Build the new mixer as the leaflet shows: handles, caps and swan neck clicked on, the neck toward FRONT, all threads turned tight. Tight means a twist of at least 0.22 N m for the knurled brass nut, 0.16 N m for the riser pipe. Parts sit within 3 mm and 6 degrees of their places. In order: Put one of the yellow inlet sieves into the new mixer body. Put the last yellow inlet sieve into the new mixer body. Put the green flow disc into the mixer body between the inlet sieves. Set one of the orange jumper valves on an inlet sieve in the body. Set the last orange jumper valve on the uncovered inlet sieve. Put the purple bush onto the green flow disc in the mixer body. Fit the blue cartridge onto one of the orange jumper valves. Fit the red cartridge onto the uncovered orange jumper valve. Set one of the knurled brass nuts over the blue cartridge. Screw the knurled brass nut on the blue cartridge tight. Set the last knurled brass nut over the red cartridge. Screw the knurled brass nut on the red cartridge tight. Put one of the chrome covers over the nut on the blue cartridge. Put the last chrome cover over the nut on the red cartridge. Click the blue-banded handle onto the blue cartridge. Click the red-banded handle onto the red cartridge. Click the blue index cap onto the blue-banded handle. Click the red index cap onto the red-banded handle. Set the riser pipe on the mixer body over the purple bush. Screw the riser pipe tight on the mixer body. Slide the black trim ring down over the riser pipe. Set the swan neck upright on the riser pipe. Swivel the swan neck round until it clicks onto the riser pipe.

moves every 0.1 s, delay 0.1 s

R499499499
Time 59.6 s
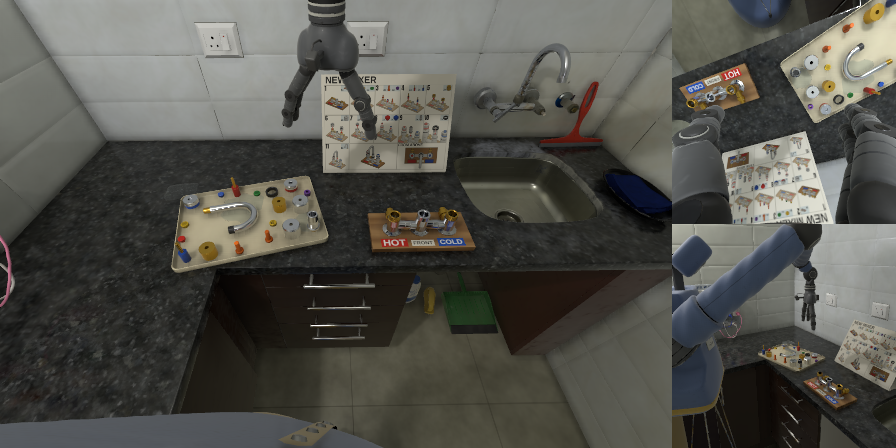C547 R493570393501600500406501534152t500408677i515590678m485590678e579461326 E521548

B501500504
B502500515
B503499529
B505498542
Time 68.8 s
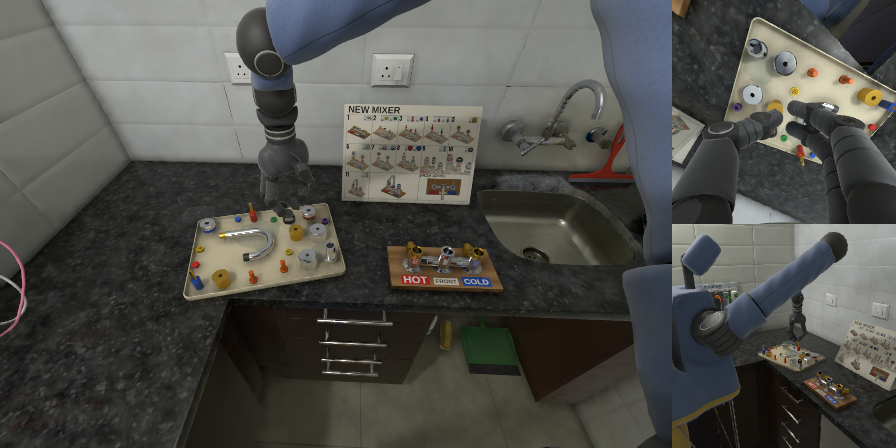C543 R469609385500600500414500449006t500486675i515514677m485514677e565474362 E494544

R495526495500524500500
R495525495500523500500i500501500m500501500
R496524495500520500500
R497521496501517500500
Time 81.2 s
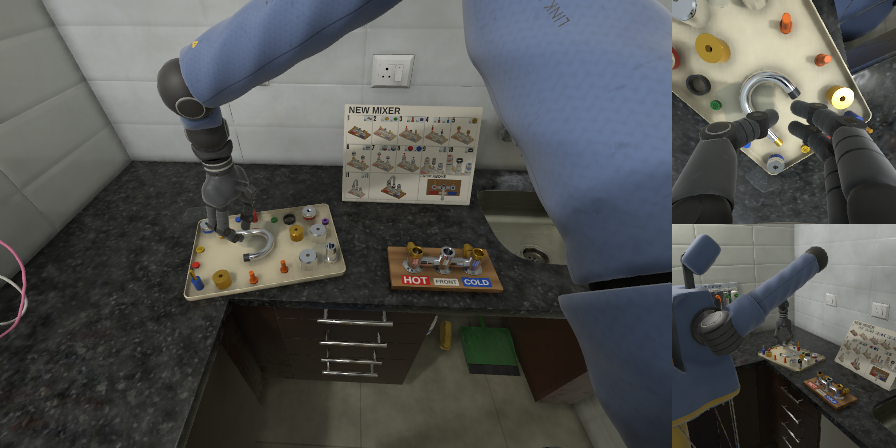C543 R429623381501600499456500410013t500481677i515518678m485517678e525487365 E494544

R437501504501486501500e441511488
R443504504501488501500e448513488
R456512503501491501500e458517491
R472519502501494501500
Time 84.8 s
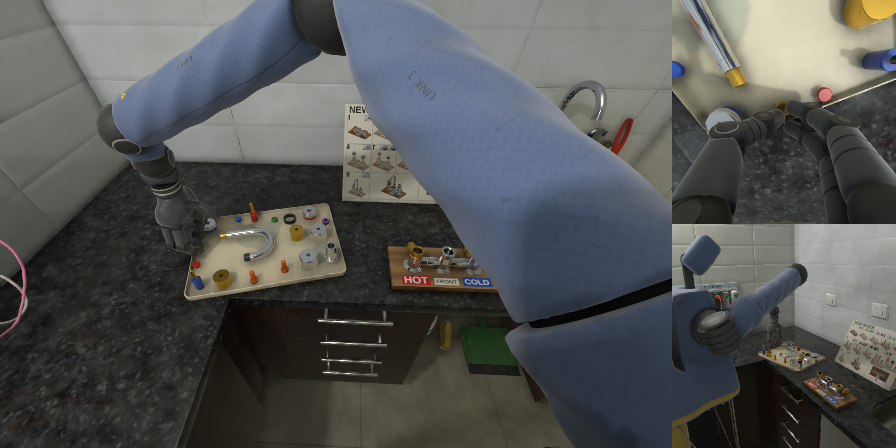C543 R401640382500600500475500403000t500490677i515511679m485510679e499505363 E494544

Rt500503498
Rm500497498
hold
hold
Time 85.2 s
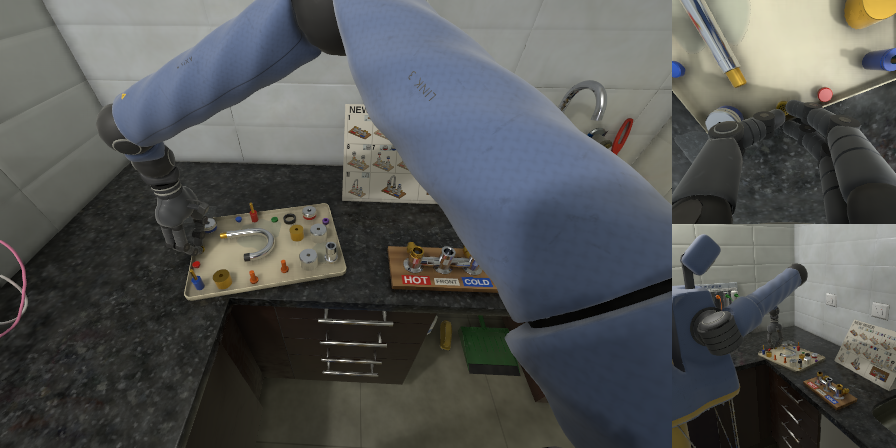C543 R401640383500600500475500403000t500490676i515512678m485509678e499505363 E494544

R501494499
R503488498
R513484497500502500500t500502499i500497499
R525484495500505500500
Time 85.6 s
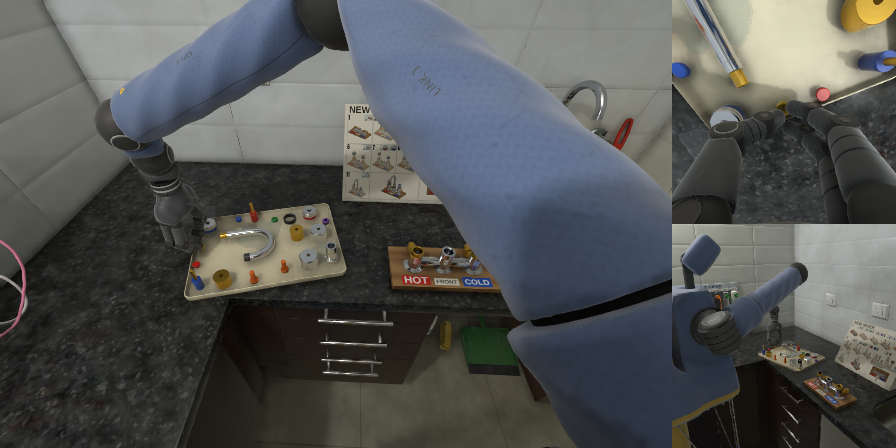C543 R402637382500600500475500403000t500490676i515512678m485508677e500504363 E494544

R539486493500508500500t500501499
R549489489500510500500e547489512
R557489488499512500500e554489512
R560488487499513500500e558491511
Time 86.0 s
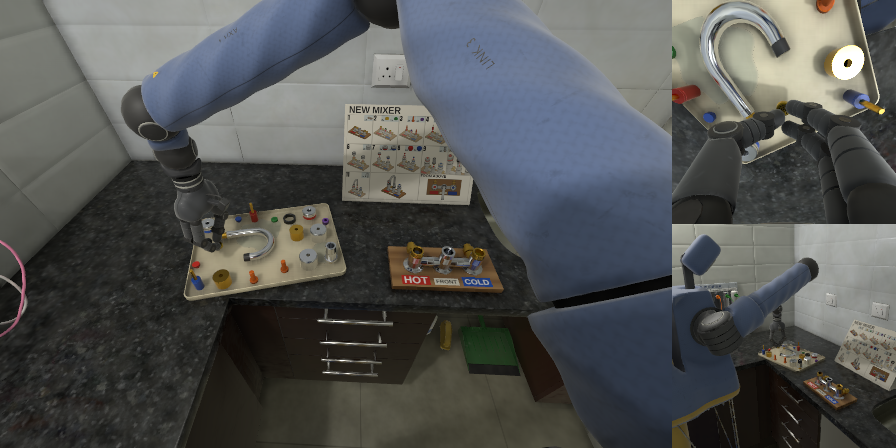C543 R424632378500600501460500408000t500490676i515512678m485508677e522497368 E494544

R562489487499513500500e560491508
R563489487499513499500
R562489487499513499500t500502500
R561489488499513499500i500497499e559493499
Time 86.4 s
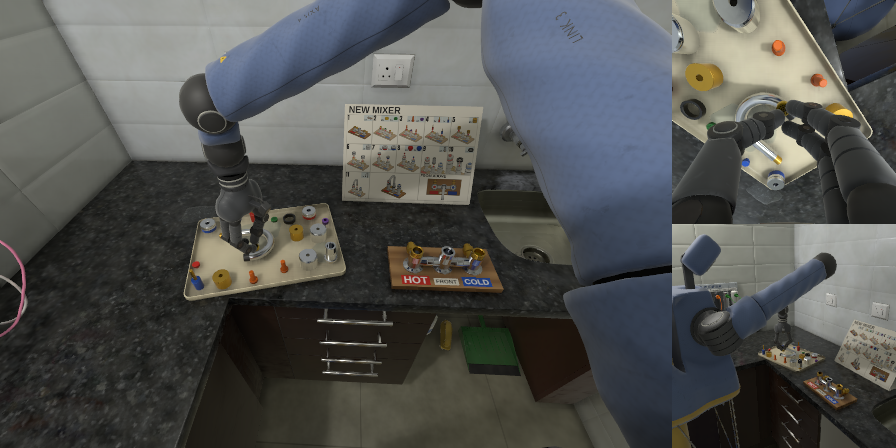C543 R450627374499600501443500418000t500490676i515511678m485508677e549493371 E494544

R561489487499513499500t500503499e558492496
R562489487499513499500e560493493
R562489488499513499500e561495490
R562489490499513499500e561496487
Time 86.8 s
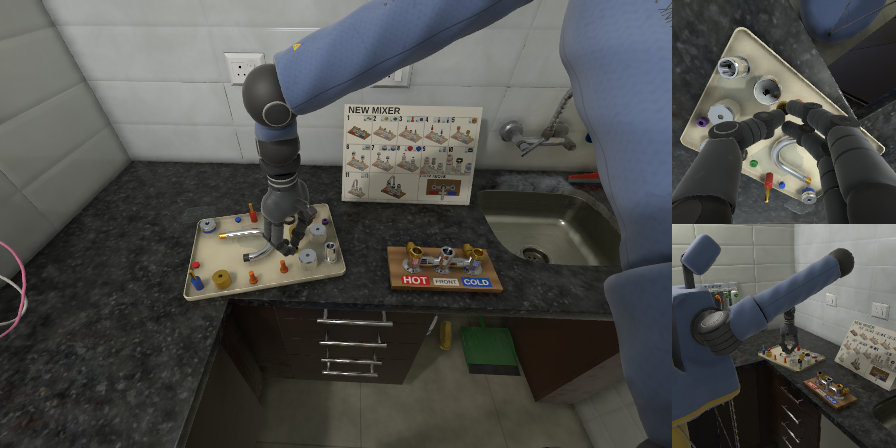C543 R474623369499600501430500428000t500490676i515512678m485508677e568490370 E494544

R562489492499513499500e562497484
R563489495499513498500e562499481
R563489498499513498500e562499477
R563489500499513499500e562500473
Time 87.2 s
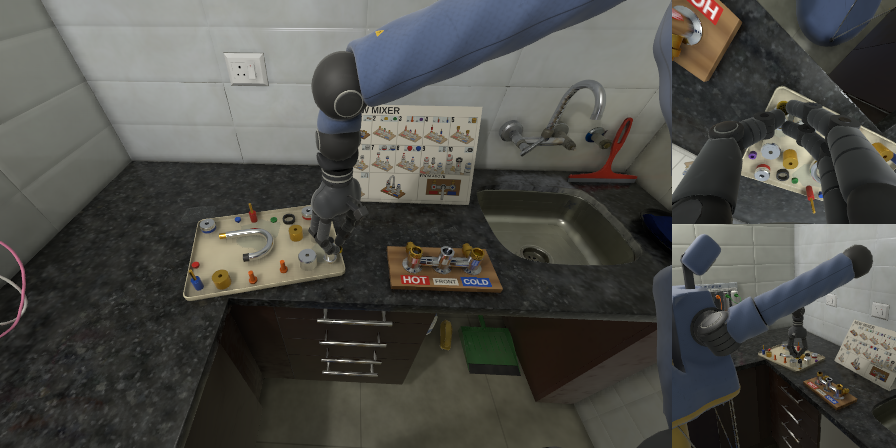C543 R504618367499600500416499445000t500490676i515512678m485508677e603487360 E494544

R563488502500513499500e563502470
R562489503500513499500e559505468
R558489504500513498500e554506468
R553491503499511498500e547507469
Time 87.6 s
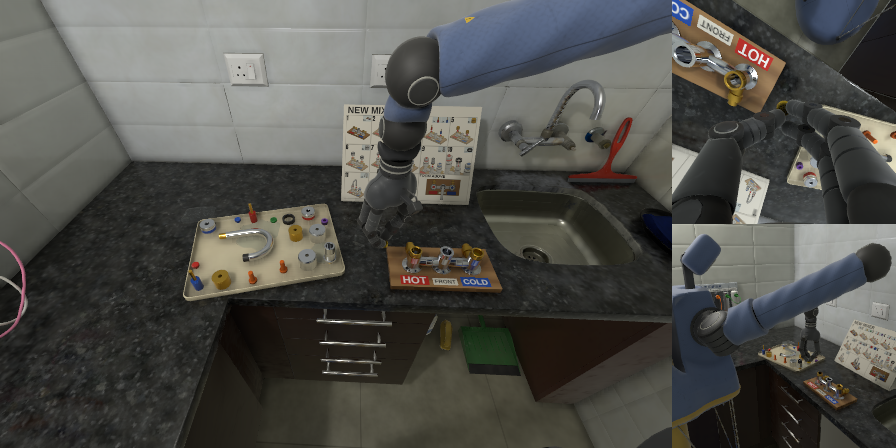C543 R530614369499600500407499462000t500490676i515512678m485508677e629489347 E494544

R542496502499509499500e537508475
R530502502500507499500e526509483
R517508502t500502499
R507510500500502499500t500501500i500497499
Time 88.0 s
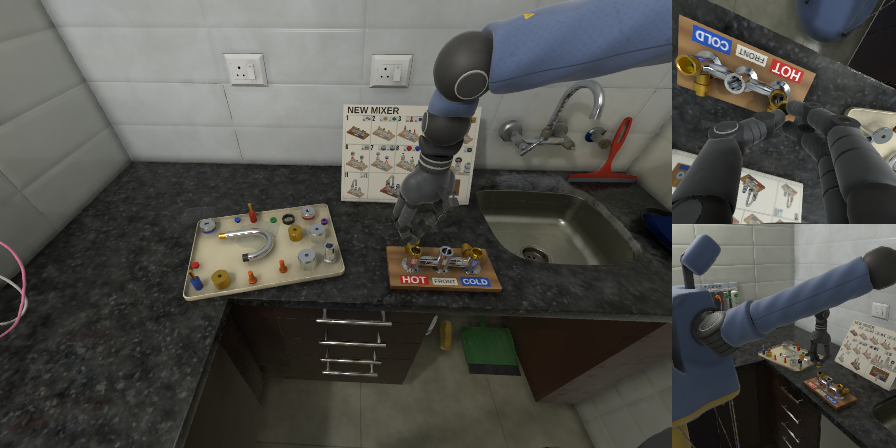C543 R544615371499600500404499472000t500490676i515512678m485507677e641492339 E494544

R502508499500501499500
R500504499
R499501499
hold
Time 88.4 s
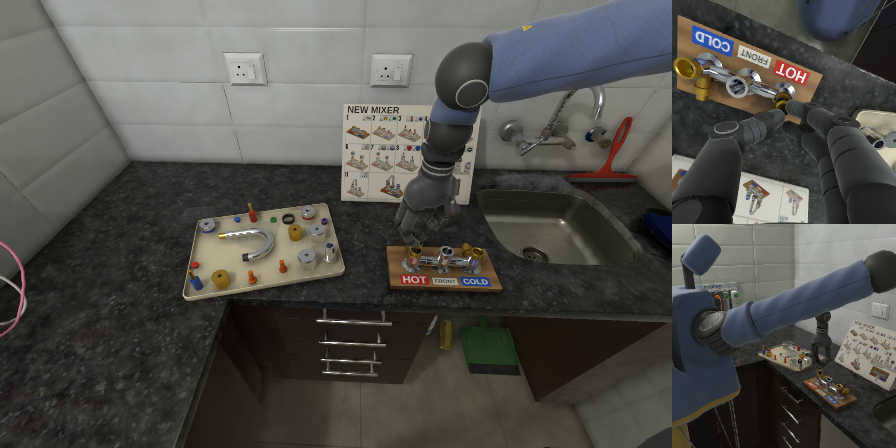C543 R545618370500600500404500473000t500490676i515511678m485507677e641494340 E494544

hold
hold
hold
hold
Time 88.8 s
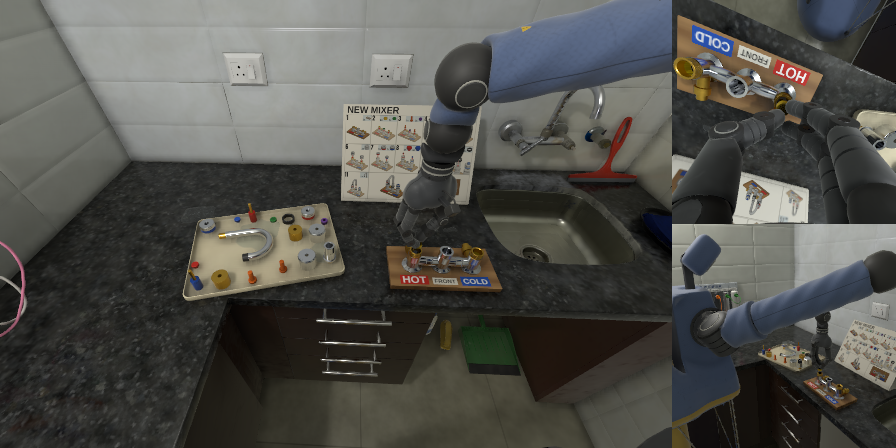C543 R545618371500600500404500473000t500490676i515511678m485507677e641494340 E494544

R498499499
hold
R498498499
hold
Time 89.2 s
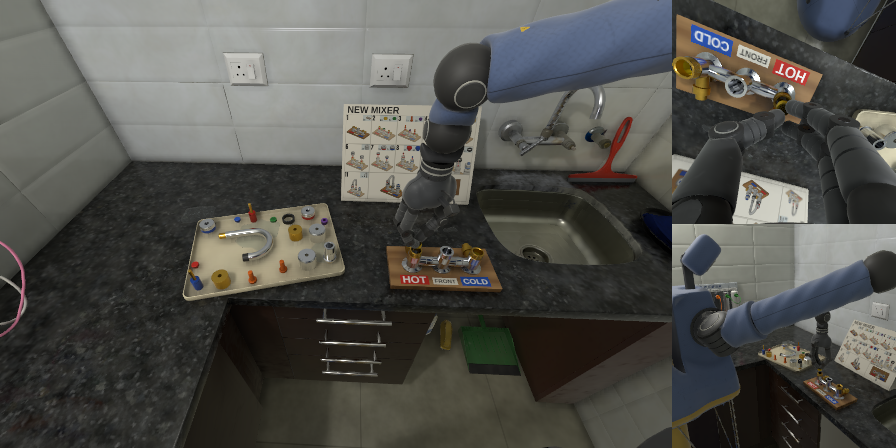C543 R545618371500600500404500473000t500490676i515511678m485507677e641494340 E494544

hold
hold
R499499499
hold
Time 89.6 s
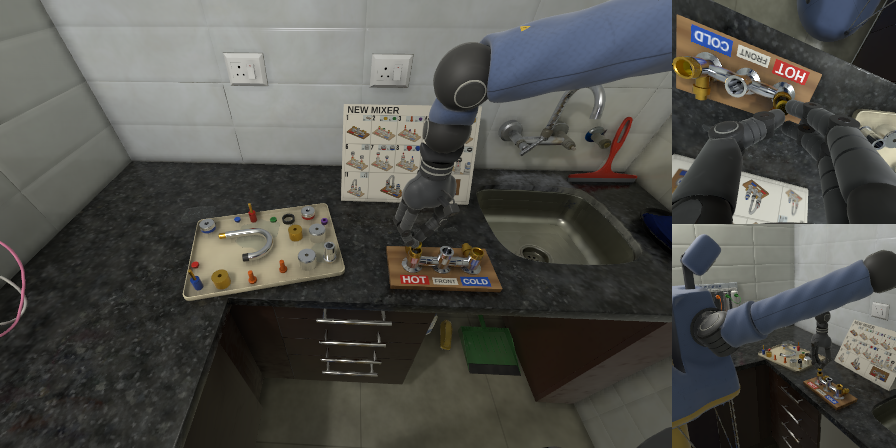C543 R545618371500600500404500473000t500490676i515511678m485508677e641494340 E494544

hold
R500504499
R500508499
R500509499
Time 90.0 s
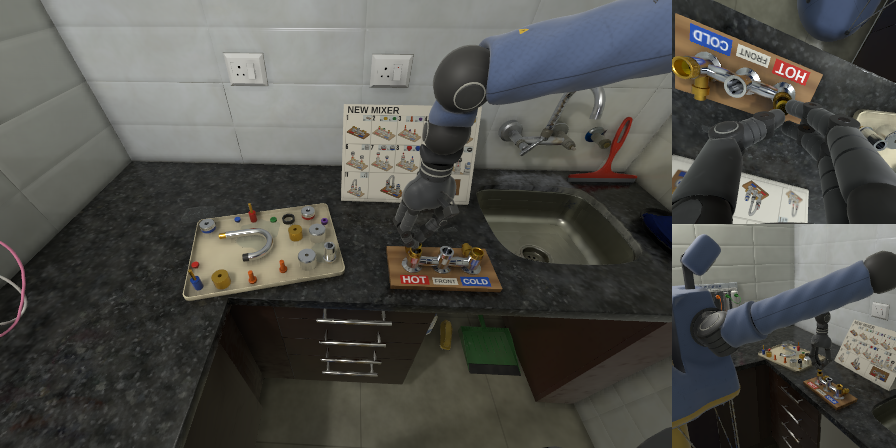C543 R545619371500600500404500473000t500490676i515511678m485507677e641494340 E494544

R499506499
R499505499
R499504499
hold
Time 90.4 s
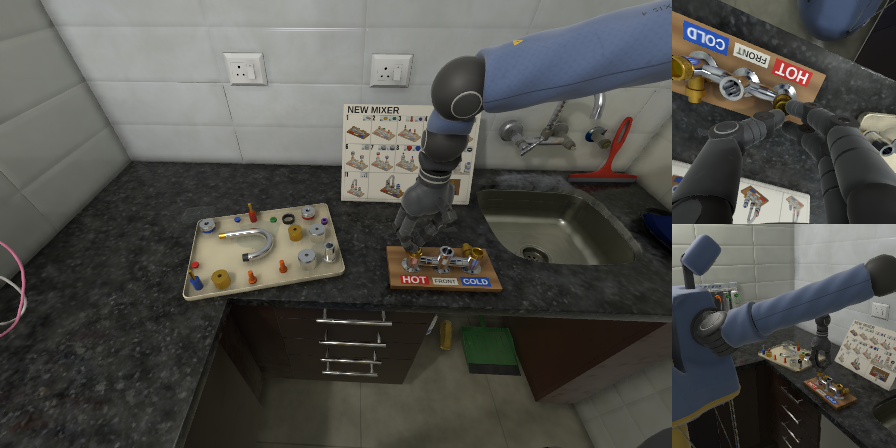C543 R545623371500600500404500473000t500490676i515511678m485507677e640497342 E494544

hold
R499499498
hold
hold
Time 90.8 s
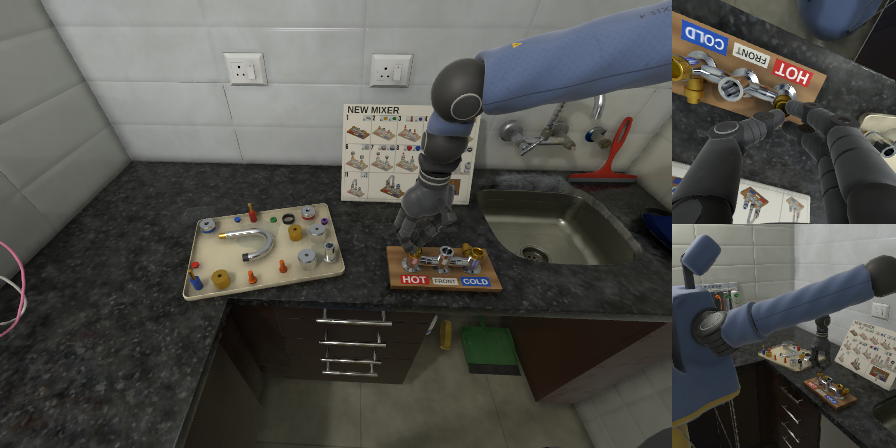C543 R545623371500600500404500473000t500490676i515511678m485507677e641497342 E494544

hold
Rt500501499i500499499m500501500
Rt500496500i500502500m500505501
Rt500492500i500506500m500510501
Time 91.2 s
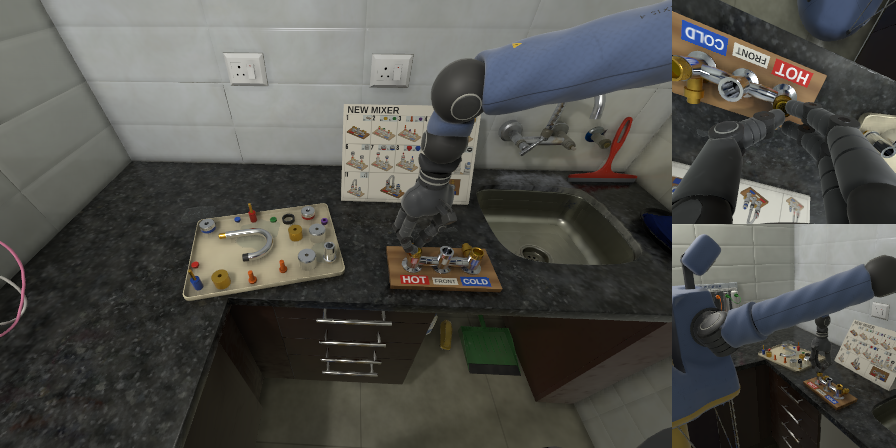C543 R545623371500600500404500473000t500490676i515511678m485508677e641497342 E494544

Rt500491501i500507500m500510501
Rt500493500
hold
hold
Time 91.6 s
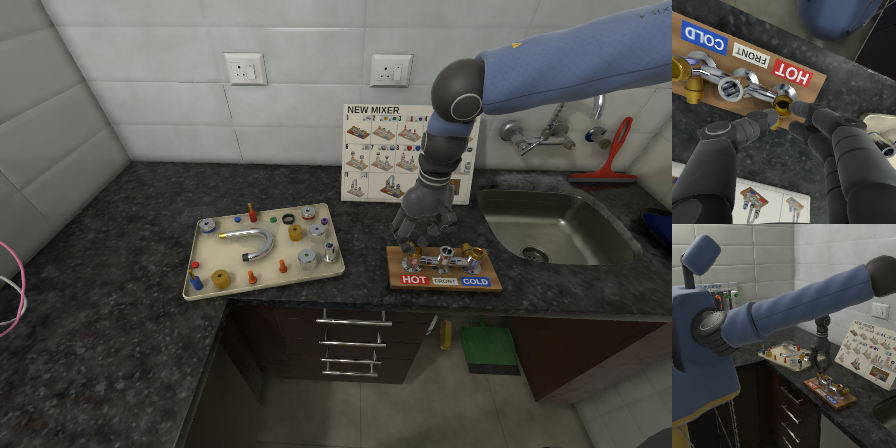C543 R545623371500600500404500473015t500480676i515518678m485518678e641497342 E494544

hold
R498496499
R497490500500499500500
R492488502500496500500e495492500
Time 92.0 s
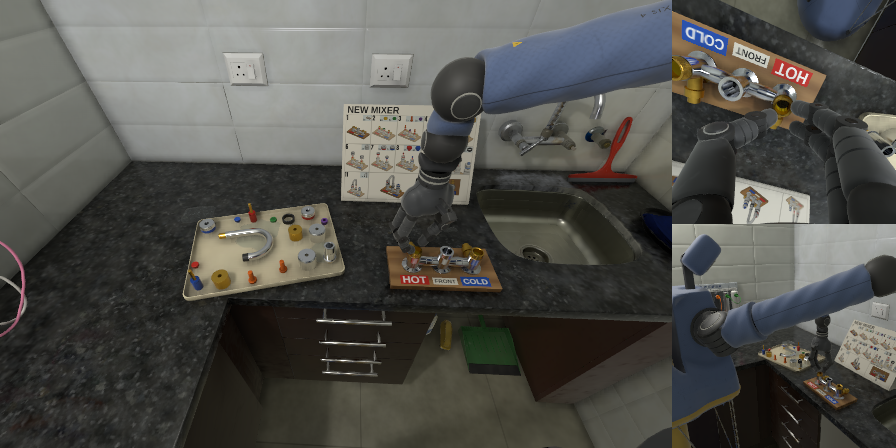C543 R545622371500600500404500473016t500480676i515518678m485518678e640497342 E494544

R484489505500492500500
R471493511500486500500t500501500i500499500m500498500
R459499517500480500500t500503499i500497499m500496499
R450503521500475500500t500501500i500499500m500498500e452494531
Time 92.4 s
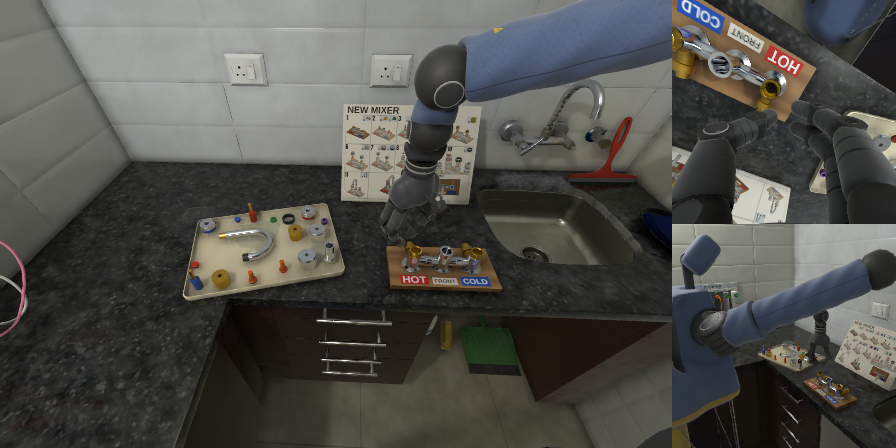C543 R536619375500600499409500458015t500480676i515518678m485518678e634493345 E494544

R444504523501472500500t500503499i500497499m500497499e444495532
R441504524501471500500t500500501i500501500m500501500e443497530
R441504524501470501500e443500527
R440504524501469501500i500501501e443501524
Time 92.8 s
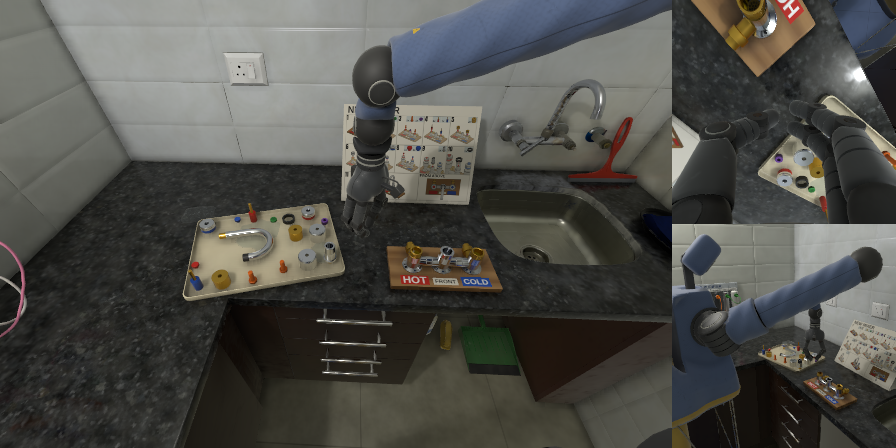C543 R509622386501600499439500420012t500482676i515517678m485516678e603490361 E494544

R440504524501470501500e442502521
R440505524501470501500e441503518
R440504525501470501500e441503515
R440504525501469501500e440503512
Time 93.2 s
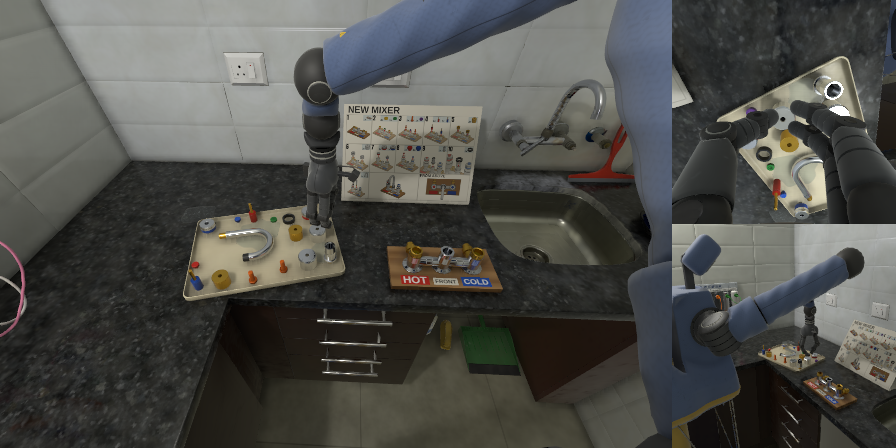C543 R487624395501600499475499403013t500481677i515517678m485517678e583489367 E494544

R440504525501469501500e439504509
R442504524501470501500e439505506
R445504523501472501500e442506503
R452505520502476501500e449508501
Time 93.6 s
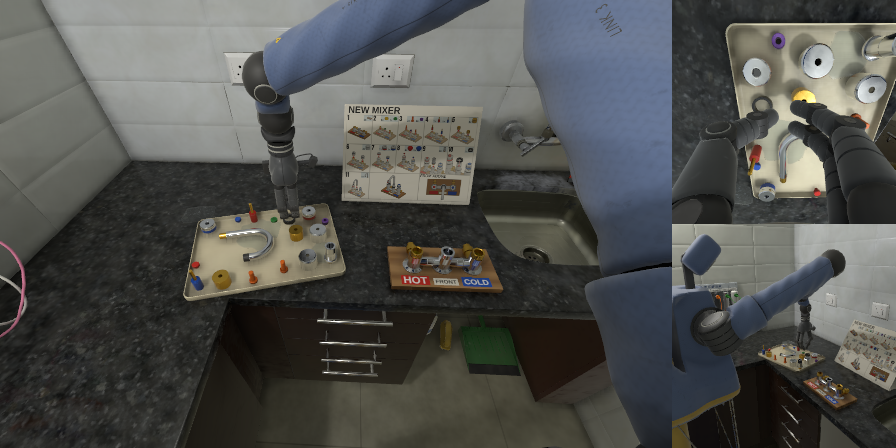C543 R459627407501600498525498403013t500481677i515517678m485517678e549491370 E494544

R463509516502482501500e460510501
R477511510501488501500
R489512505501494501500
R496511501501498501500
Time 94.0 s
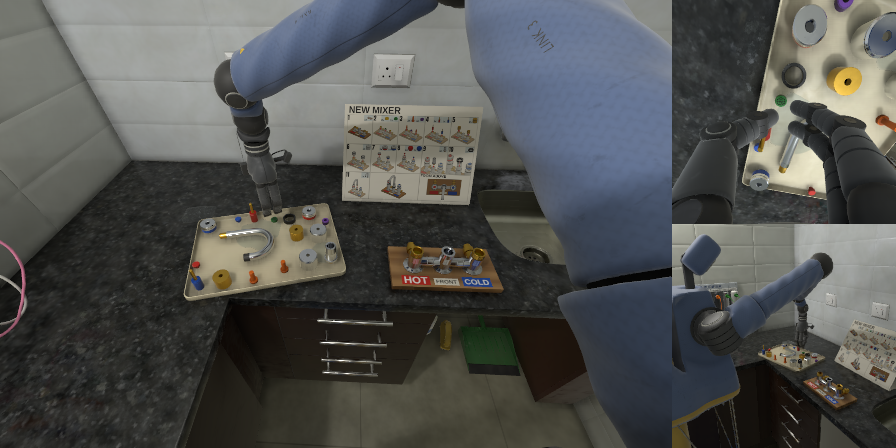C543 R448631411501600499544499410013t500481677i515517678m485517678e537493370 E494544

R499506500
R500502499
hold
hold
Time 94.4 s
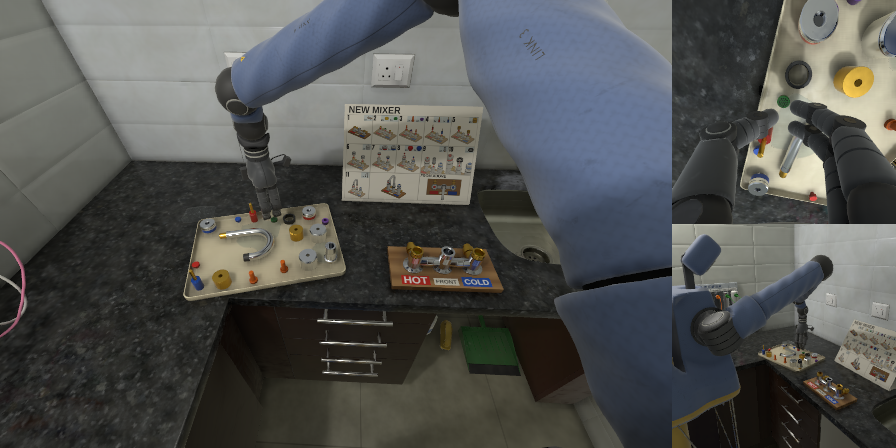C543 R447634412500600500544500410013t500481677i515517678m485517678e536496371 E494544

hold
hold
R500499499
hold
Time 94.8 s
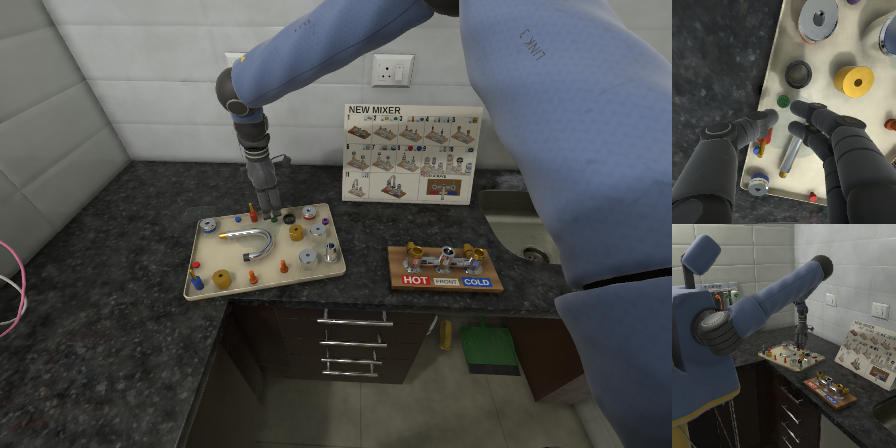C543 R447634412500600500544500410013t500481677i515517678m485517678e536496371 E494544

R500499499
hold
hold
hold
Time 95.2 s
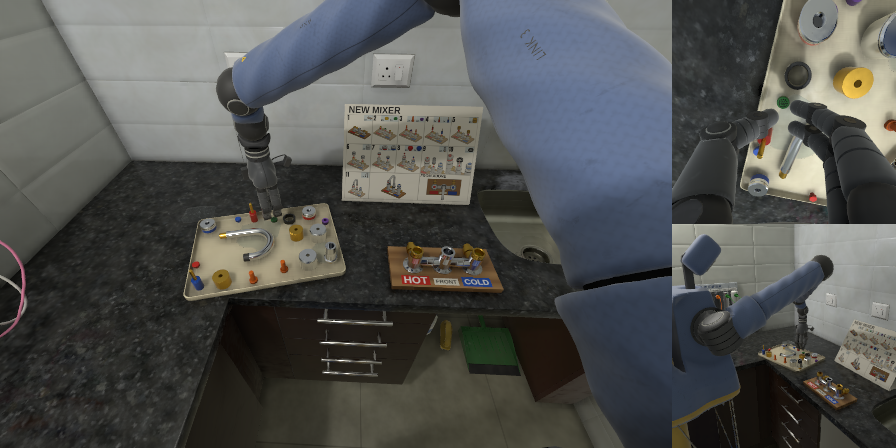C543 R447634412500600500544500410013t500481677i515517678m485517678e536496371 E494544

hold
hold
hold
R500506499
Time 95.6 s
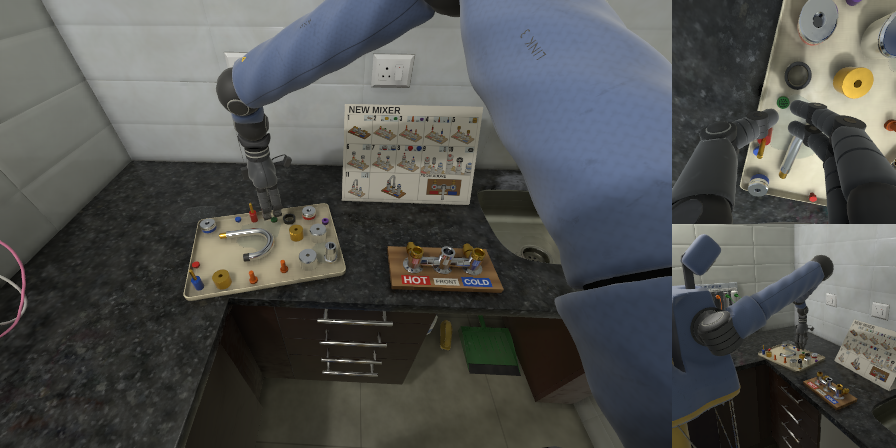C543 R447634412500600500544500410013t500481677i515517678m485517678e536496371 E494544

R500512499
R500514499
R500511500
R499506499
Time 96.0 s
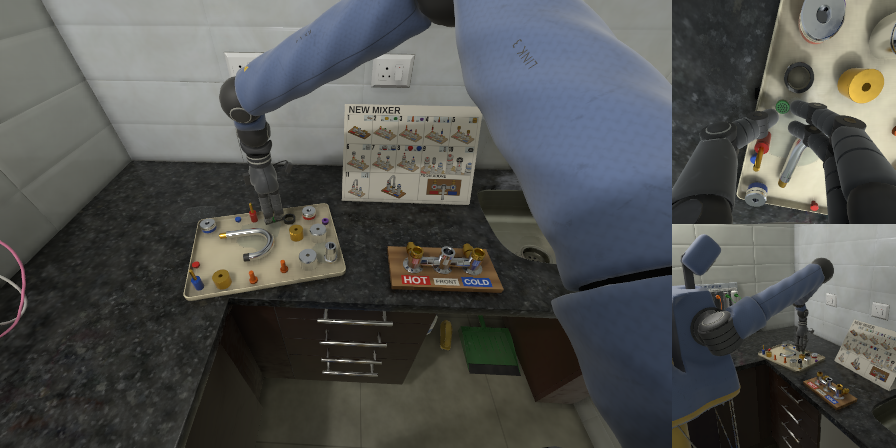C543 R448639412500600500544500410013t500481677i515517678m485517678e536499372 E494544

hold
hold
Rt500505500i500495500m500496500
Ri500494500
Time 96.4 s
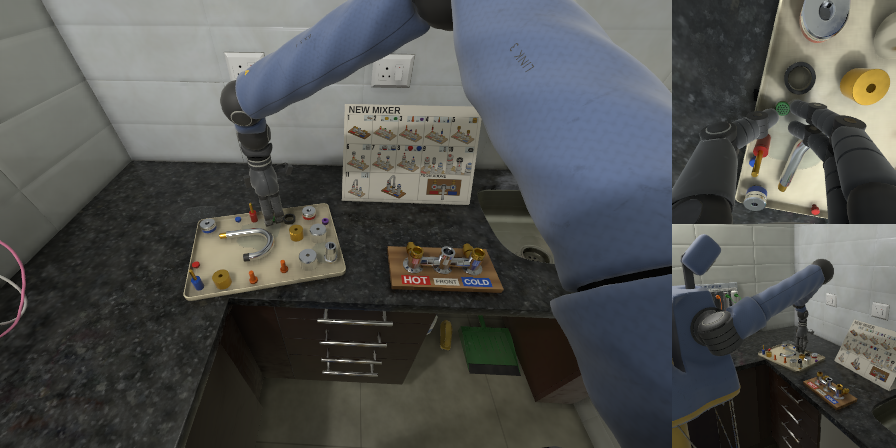C543 R448640412500600500544500410012t500482677i515516678m485516678e536500373 E494544

Rt500506500i500494500m500495500
Rt500506500i500494500m500495500
Rt500505500i500494500m500495500
Rt500504500m500495500
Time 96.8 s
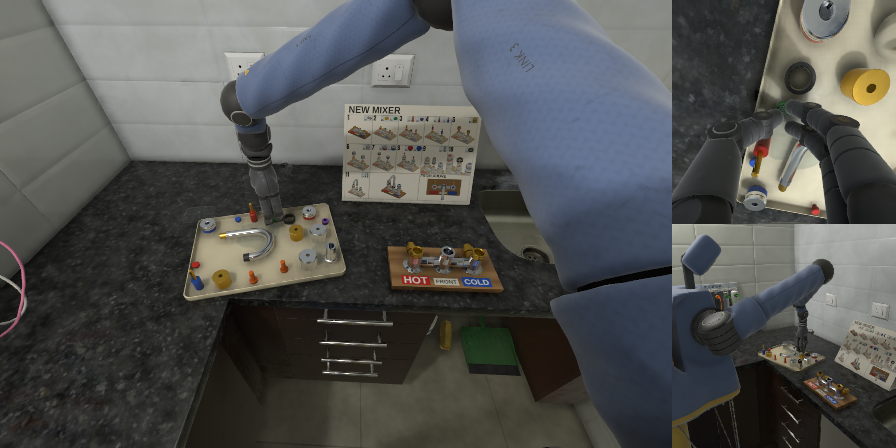C543 R448640412500600500544500410000t500489677i515510679m485510678e536500373 E494544

R500499499t500502499i500497499m500499500
Rt500504498i500496498m500499499
Ri500496497
hold
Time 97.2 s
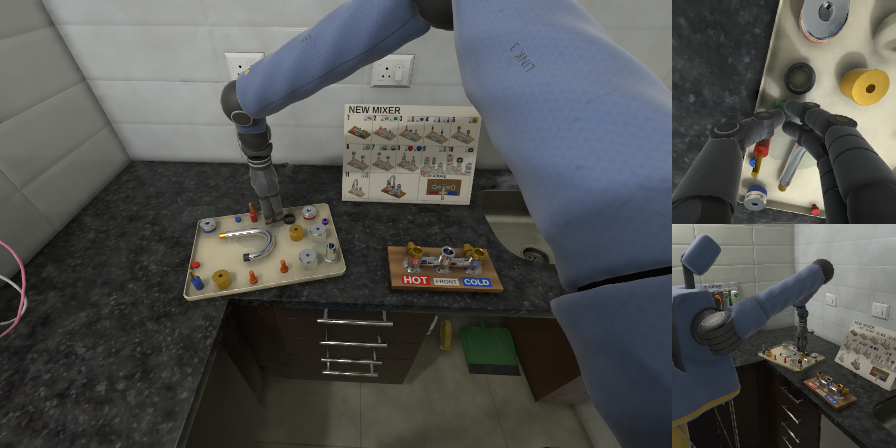C543 R448640412500600500544500410000t500489677i515510679m485508677e536500373 E494544

R499499499t500504498
hold
hold
R500493499
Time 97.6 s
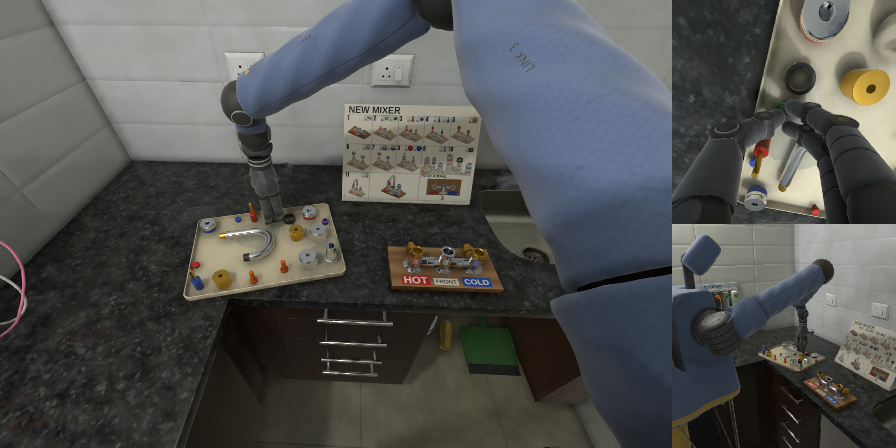C543 R448640412500600500544500410000t500490677i515511679m485508677e536500373 E494544

R501486498
R508478495500503500500
R518474492500508499500
R534478487500514500500e535485497
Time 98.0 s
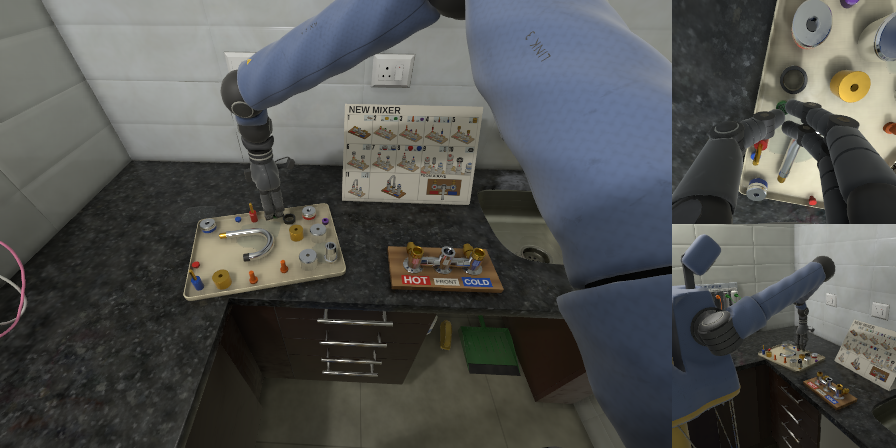C543 R452632410500600500539500408000t500490677i515511679m485508677e542495371 E494544

R547485482500519500500
R556488478500522500500
R560489477499524500500
R561489476499525499500e563496491
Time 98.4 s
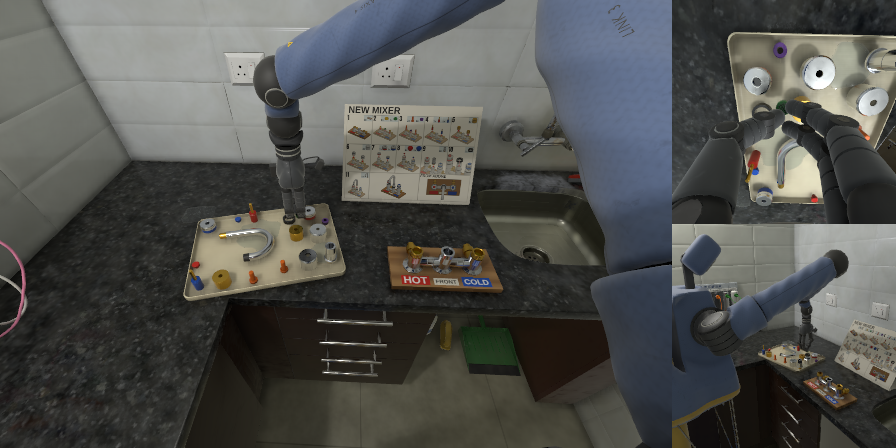C543 R475627402499600501509501400000t500490677i515511679m485508677e568490370 E494544

R561489476499525499500e560494487
R560489476499525499500e561497485
R561488476499525499500e563499482
R562489476499525499500e563500478
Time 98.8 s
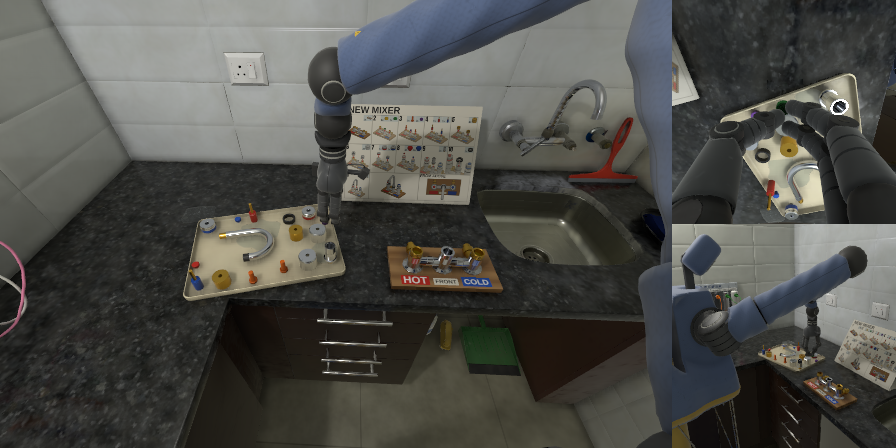C543 R502622393500600501471501404000t500490677i515511679m485508677e595488363 E494544

R562489476499525499500e561501475
R561488476499525499500e561502471
R561488476499525499500e561503467
R562488476499525499500e561505463
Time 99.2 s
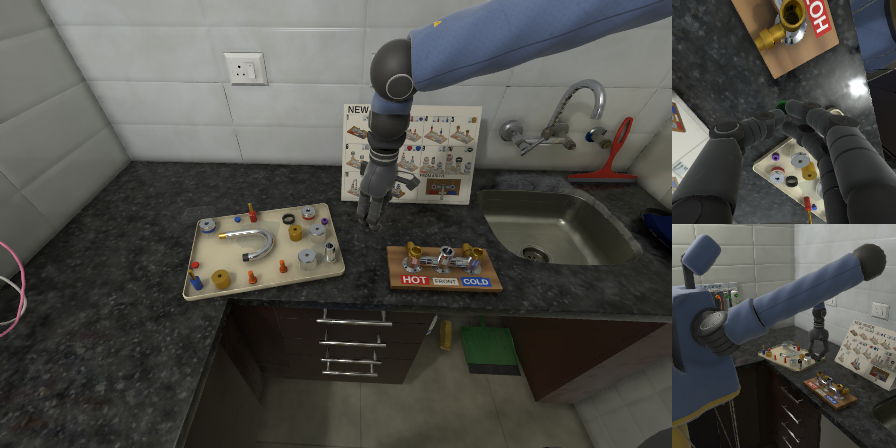C543 R528618383500600501438501421000t500490677i515511679m485508677e622488350 E494544

R561489476499524499500e559507461
R559489477499523499500e555509459
R554490479499522499500e551511459
R544495482499518499500e540512466
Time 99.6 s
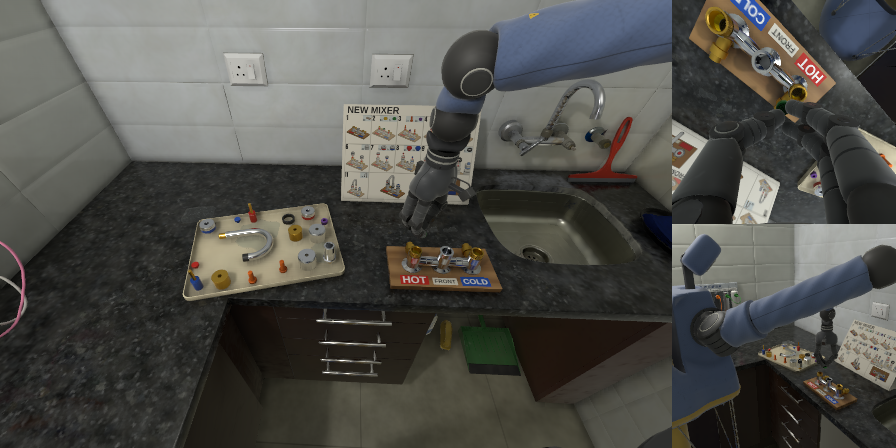C543 R553614374499600501415500447000t500490677i515511679m485508677e647492333 E494544

R533501487499514499500e528512476
R519508492499508499500
R508511496499504499500
R502509498
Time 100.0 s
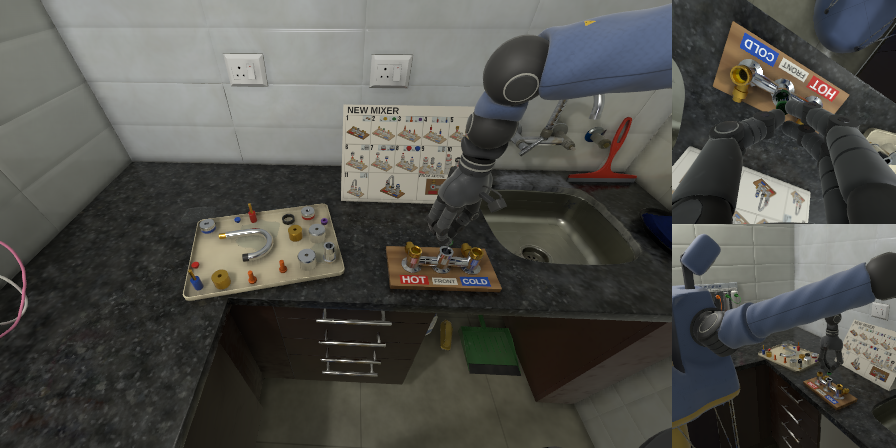C543 R563617371499600500409500459000t500490677i515511679m485508677e655496327 E494544

R500505499
hold
hold
hold
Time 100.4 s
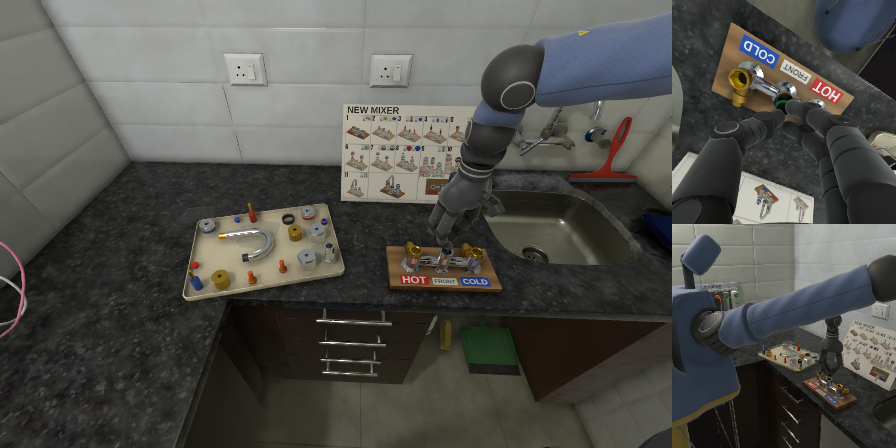C543 R564619371500600500409500460000t500490677i515511679m485508677e655497327 E494544

hold
hold
hold
hold
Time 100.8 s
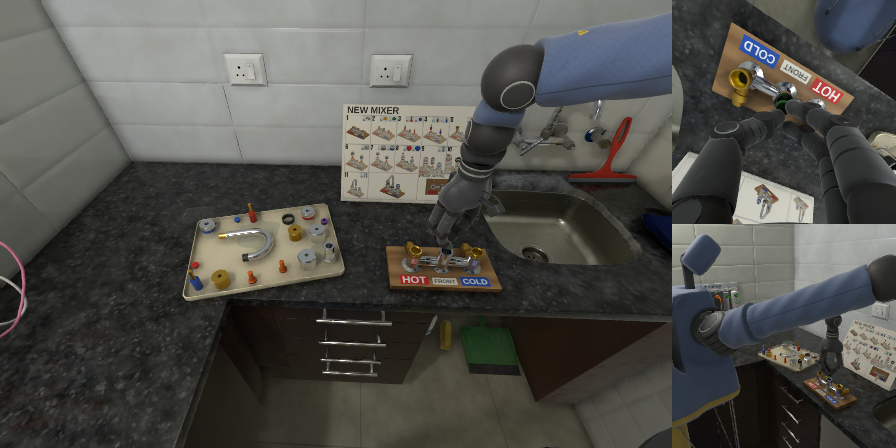C543 R564619371500600500409500460000t500490677i515511679m485508677e655497327 E494544

R498498499
hold
hold
R499499499
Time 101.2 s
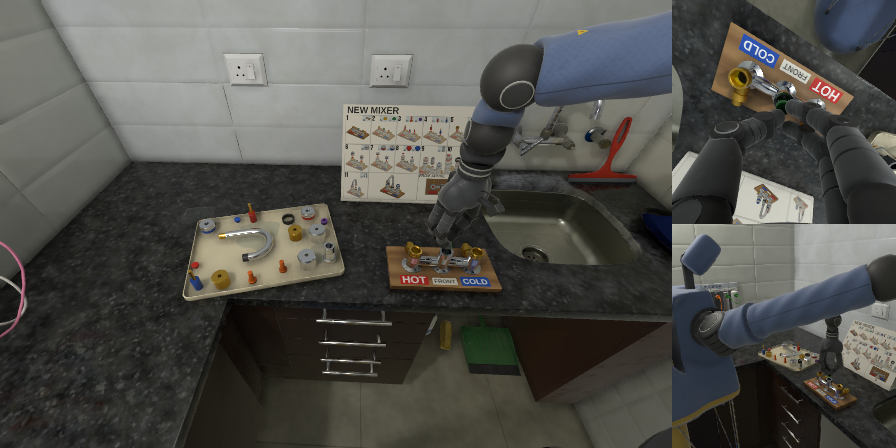C543 R563618371500600500409500460000t500490677i515511679m485508677e655497327 E494544

hold
hold
hold
hold
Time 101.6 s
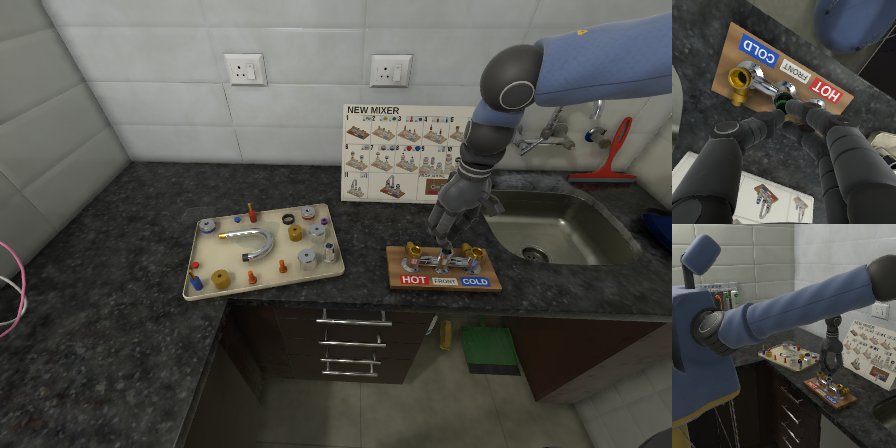C543 R563619371500600500409500460000t500490677i515511679m485508677e655497327 E494544

hold
R499503498
R499507497
R499508498
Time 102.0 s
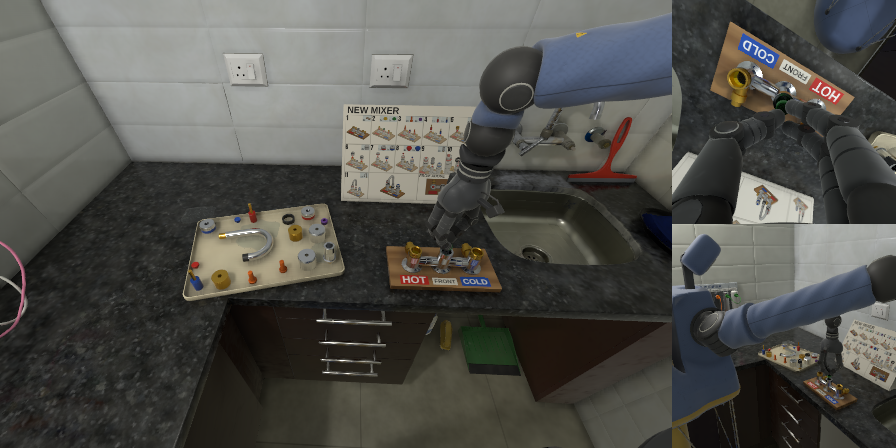C543 R563620370500600500409500460000t500490677i515511679m485508677e655497328 E494544

R499506499
R499504499
R499503499
hold
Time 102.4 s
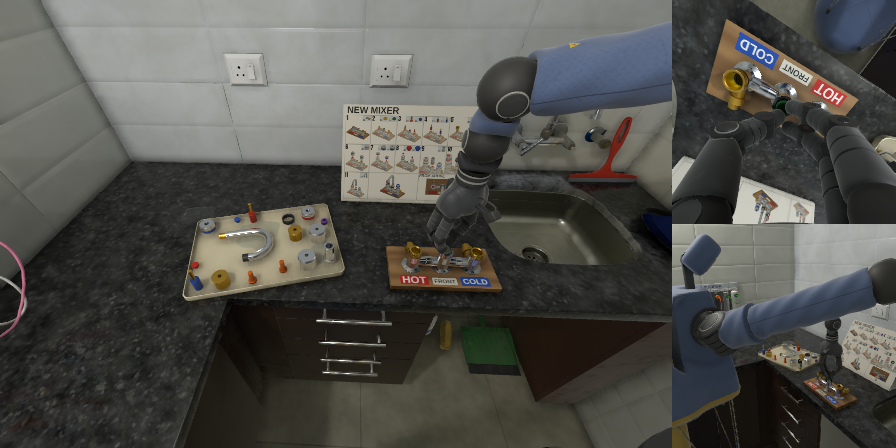C543 R563623370500600500409500460000t500490677i515511679m485508677e655499329 E494544

hold
hold
Rt500502499i500496498m500501500
Rt500497500i500501499m500505501
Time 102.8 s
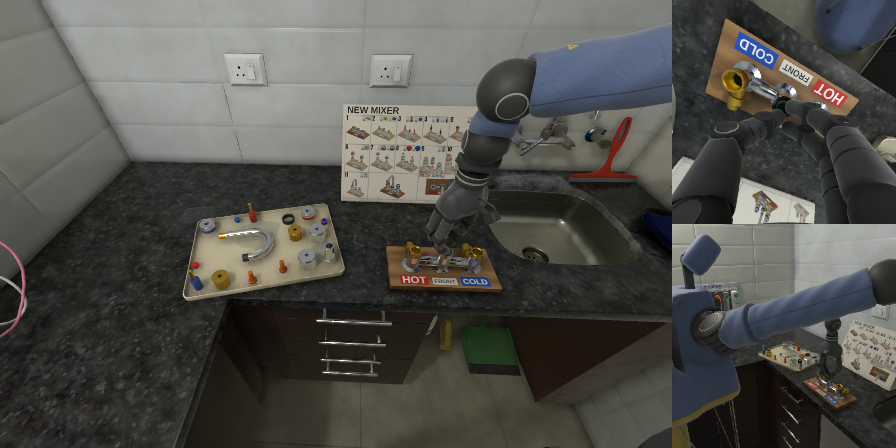C543 R563623370500600500409500460000t500490677i515511679m485508677e655499329 E494544

Rt500492500i500506499m500509501
Rt500491500i500508500m500510501
hold
Rt500496500
